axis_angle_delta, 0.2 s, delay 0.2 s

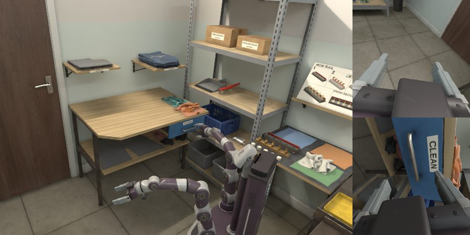R 497 -447 723, 86 -36 -37, 35 -14 93, 93. L 497 513 718, 73 57 -37, 62 -79 1, 92. Base. Camera -323 1286 1744, 46 -77 -43, -84 -54 6

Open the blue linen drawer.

right position: 4.0 -1.2 -1.1; rotation: -0.14 -0.66 0.74 3.8; gripper: 4.8
left position: 0.0 0.0 0.0
